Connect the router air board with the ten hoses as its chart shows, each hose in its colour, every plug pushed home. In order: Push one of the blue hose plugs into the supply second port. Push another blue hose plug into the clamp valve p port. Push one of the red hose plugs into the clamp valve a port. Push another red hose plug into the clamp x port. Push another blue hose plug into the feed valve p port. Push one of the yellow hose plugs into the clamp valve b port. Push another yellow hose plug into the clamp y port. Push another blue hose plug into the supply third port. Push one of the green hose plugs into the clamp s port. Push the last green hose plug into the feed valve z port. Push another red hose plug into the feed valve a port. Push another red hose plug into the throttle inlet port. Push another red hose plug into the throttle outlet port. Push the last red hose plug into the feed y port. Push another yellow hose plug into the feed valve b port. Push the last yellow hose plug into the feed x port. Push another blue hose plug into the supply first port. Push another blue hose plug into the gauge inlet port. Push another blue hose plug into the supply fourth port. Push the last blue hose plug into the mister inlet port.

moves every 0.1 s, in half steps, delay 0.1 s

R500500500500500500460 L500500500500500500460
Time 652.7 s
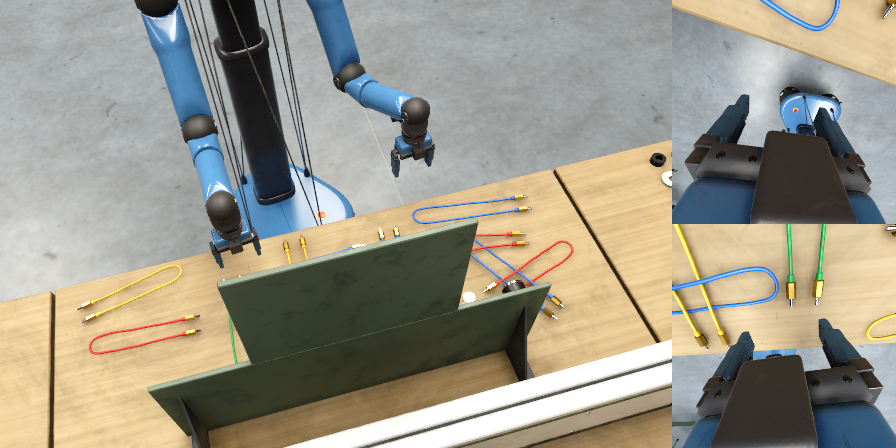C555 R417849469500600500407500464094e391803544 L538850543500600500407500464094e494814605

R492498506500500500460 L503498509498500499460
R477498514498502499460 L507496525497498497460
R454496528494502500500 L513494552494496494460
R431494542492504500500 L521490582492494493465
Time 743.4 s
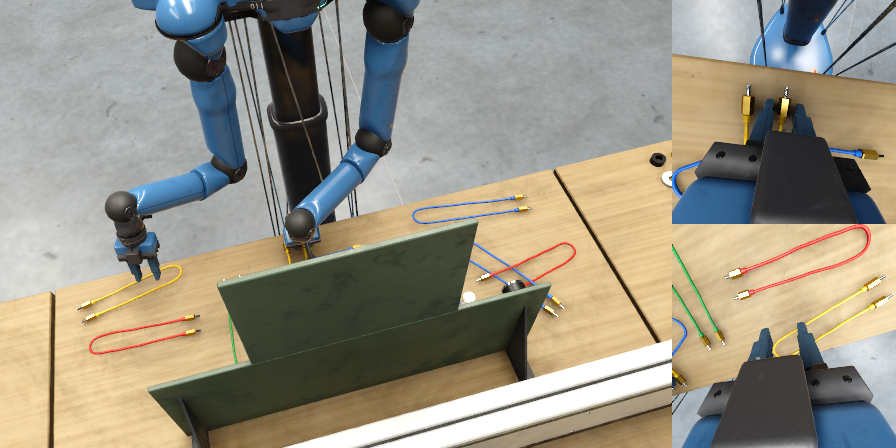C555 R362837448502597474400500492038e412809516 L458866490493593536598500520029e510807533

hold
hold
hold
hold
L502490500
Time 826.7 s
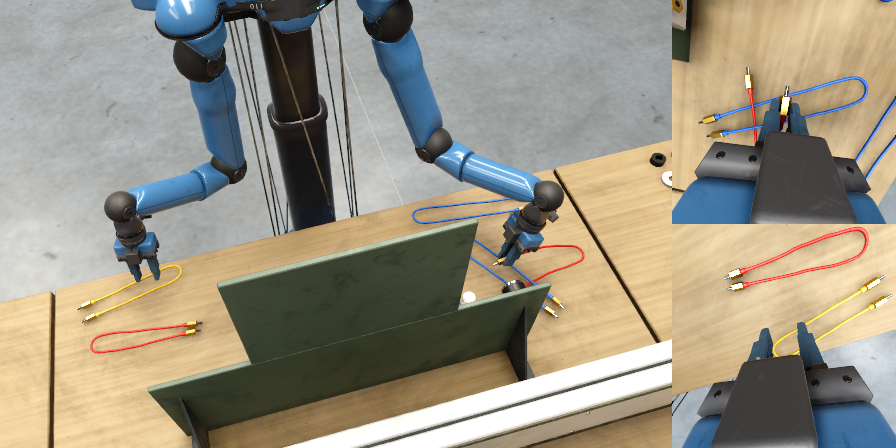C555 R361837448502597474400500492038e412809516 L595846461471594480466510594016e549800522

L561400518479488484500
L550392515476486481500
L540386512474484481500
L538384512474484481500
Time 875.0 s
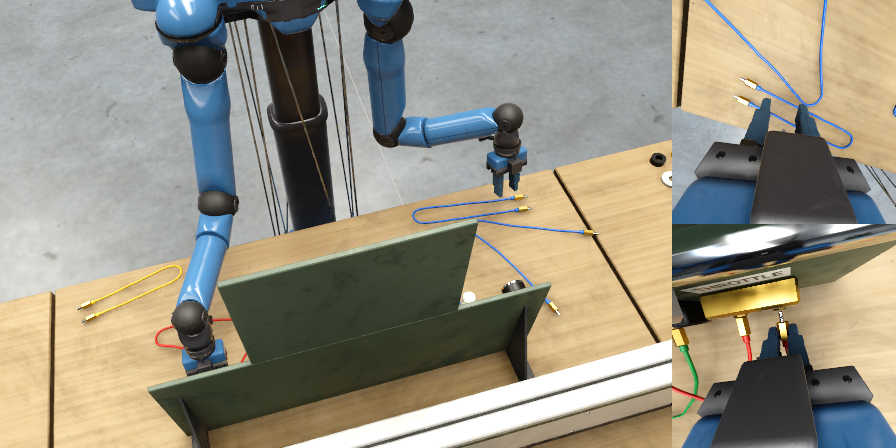C555 R411852379509594466403500474016e412800479 L599837509511597476409500458038e522809544

R501496494
R503498486
R504500483
R503498486
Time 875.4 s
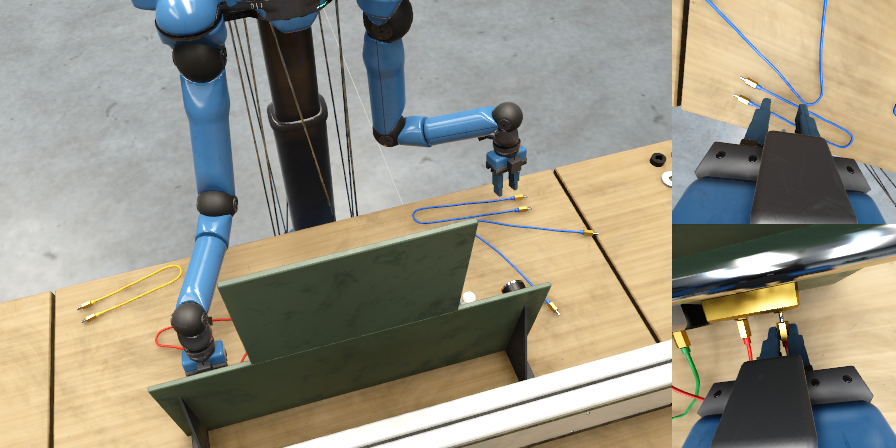C555 R411852377509594467403500474016e412799477 L599836510511596476409500458038e522809544

hold
hold
R504498484496502499500
R505498479494502499500
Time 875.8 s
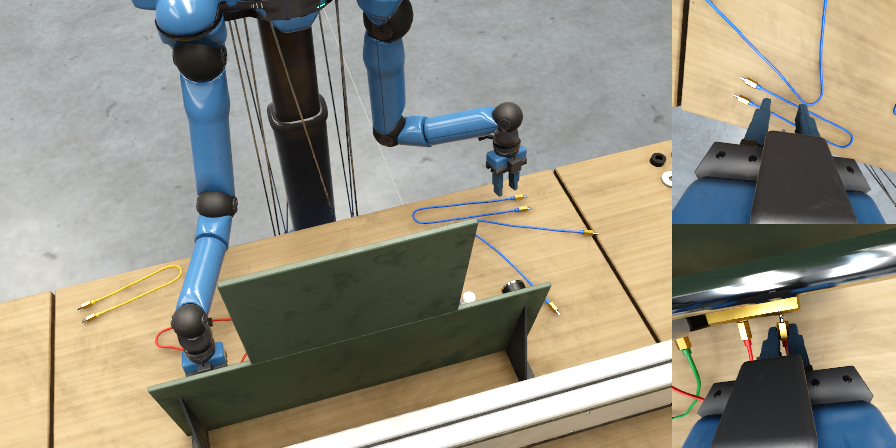C555 R411852376509594467403500475016e412798475 L599836510511596476409500458038e522809545

R505496479494500499500
R505496474
R505496472494500500500
R505496472
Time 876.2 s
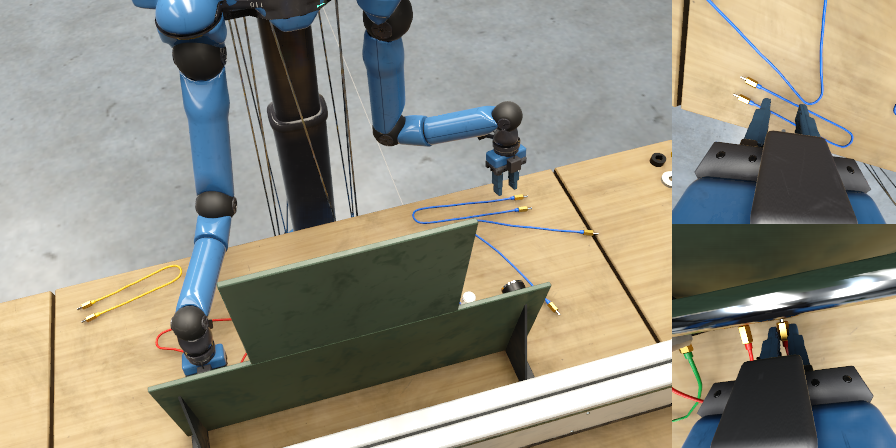C555 R412852376509594467403501474016e411797474 L599836510511596476409500458038e522809545

R506496475
R505496481
R501496488496500499500
R499498496498500500500
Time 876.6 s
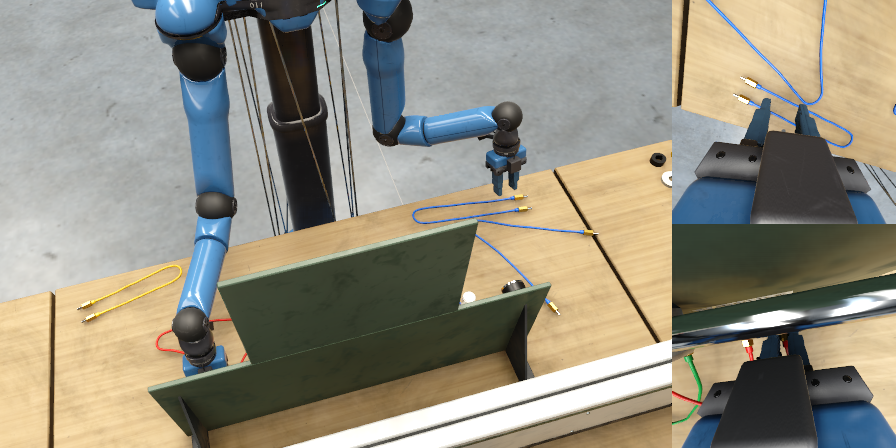C555 R412852375509594467403500475016e412797474 L599836510511596476409500458038e522809545

R500498498
hold
hold
hold
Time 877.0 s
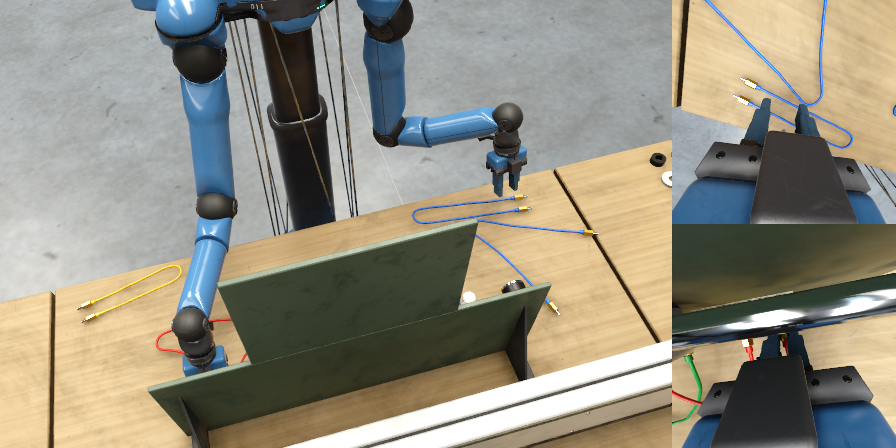C555 R412852375509594466403500475016e412797474 L599837509511597476409500458038e522809544

R500498502500500500500
R499500506
hold
R499500506502500500500
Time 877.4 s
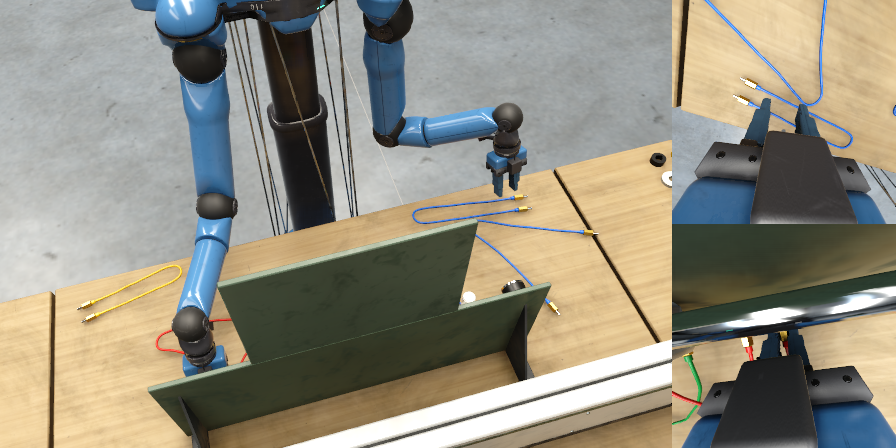C555 R412852375509594466403500474016e412798475 L599837509511597476409500458038e522809545

hold
hold
hold
R500500502
R500500498500500500511
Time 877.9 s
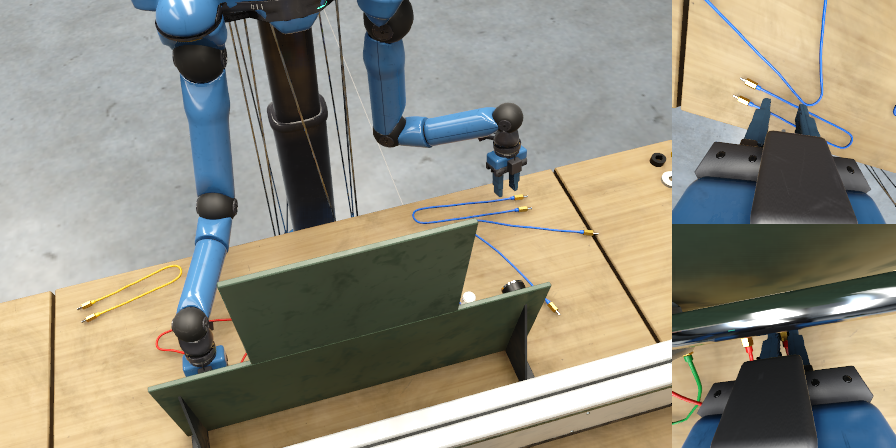C555 R412852375509594466403500474016e412798475 L599837509511597476409500458038e522809545

R500500498
hold
hold
hold
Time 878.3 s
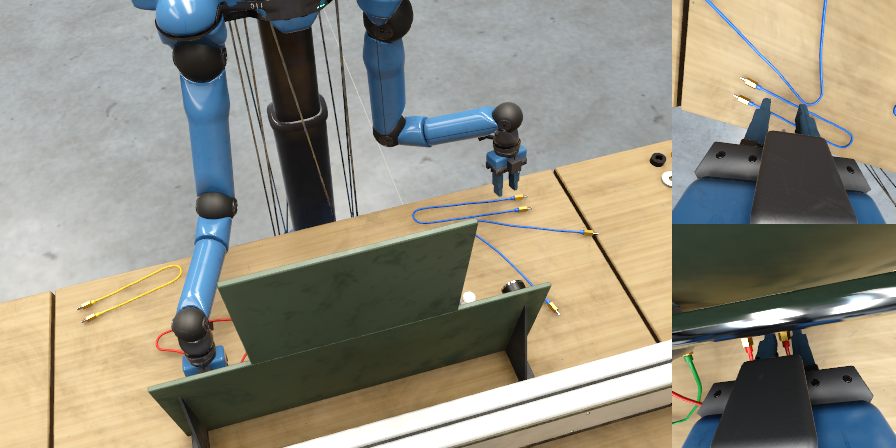C555 R412852375509594466403500474027e412797474 L599837509511597476409500458038e522809545

hold
hold
R499492506
R497482512
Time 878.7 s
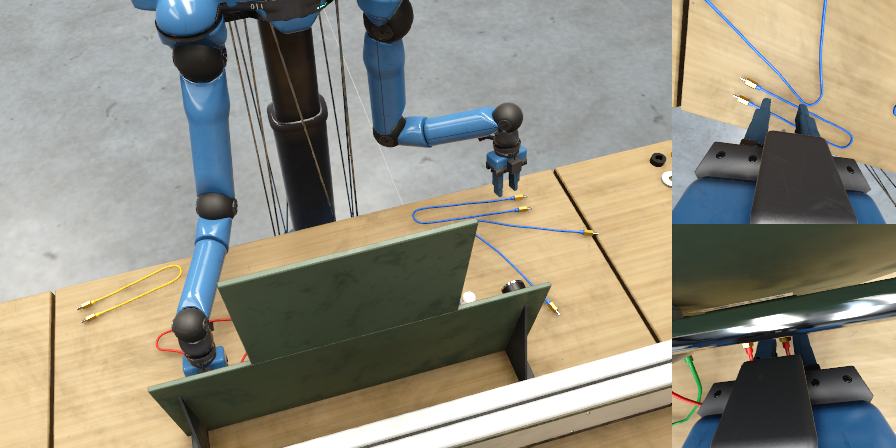C555 R412852375509594466403500474027e412797474 L599837509511597476409500458038e522809544

R495468521
R491454535
R487446552
R486442564502496500511
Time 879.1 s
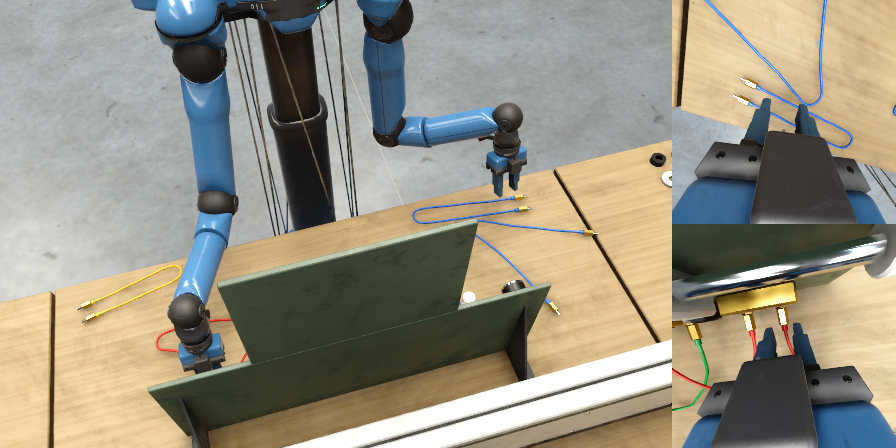C555 R410844381509594466403500474027e411799478 L599837509511597476409500458038e522809544

R491434568502488500500
R502432565503476503500
R518446567503458503500
R532462570501442502500
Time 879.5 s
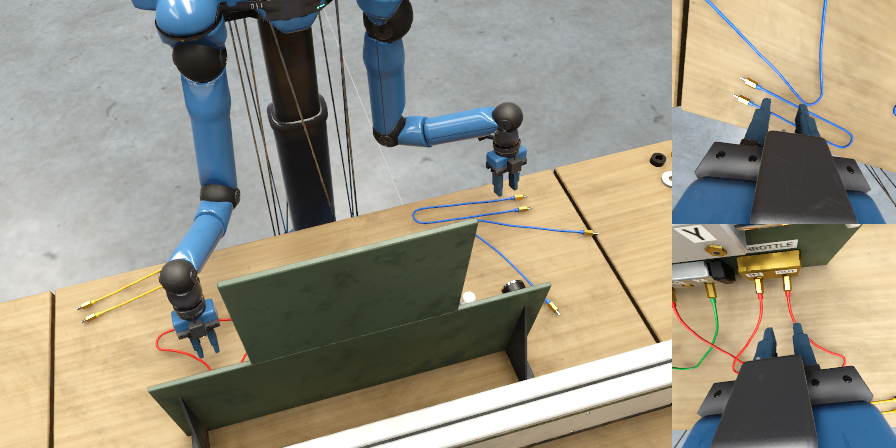C555 R410829395512594468408499462033e411803487 L599837509511597476409500458038e522809544

R540480576499430504500
R545496584495426503500
R543512581494428499500
R538528576496434499500
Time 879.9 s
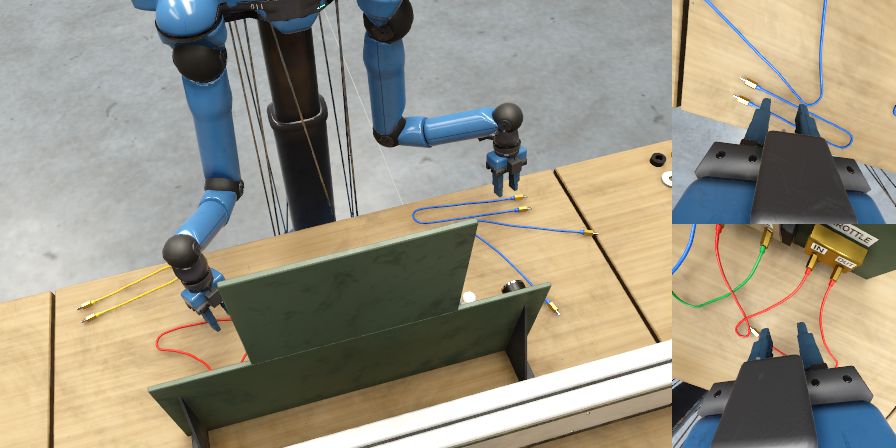C555 R418826412524594475439495421038e412806497 L599837509511597476409500458038e522809544

R531556564500448498500
R524580550505460497500
R519590540505466497500
R516588535505472497500
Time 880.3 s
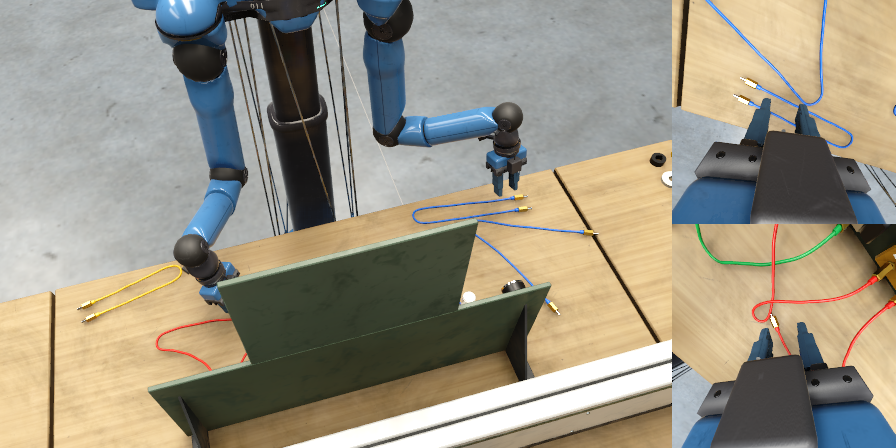C555 R425840425533593487472497404038e413808508 L599837509511597476409500458038e522809545

R512566526505482497500
R508538517502488499500
R504518509
hold
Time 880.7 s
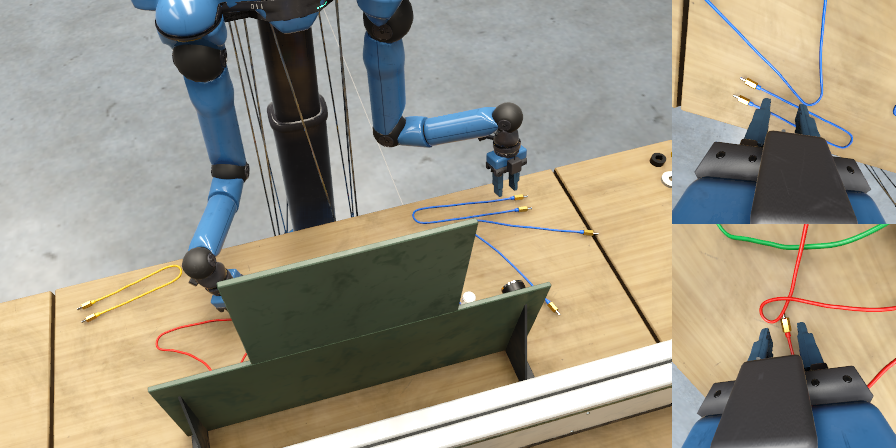C555 R427853430536593494485499401038e414809512 L599837509511597476409500458038e522809544

R500500500
hold
R500500500
hold
R498500500500500500488
R492502500
R482504499502498500500
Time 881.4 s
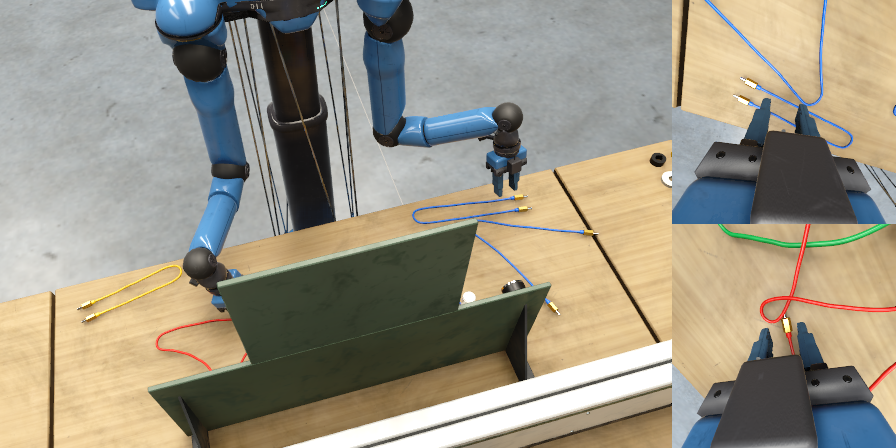C555 R427853430536593494485499401038e414809513 L599837509511597476409500458038e522809544

R471508501
R463510501
R469512500500498500500
R480516499
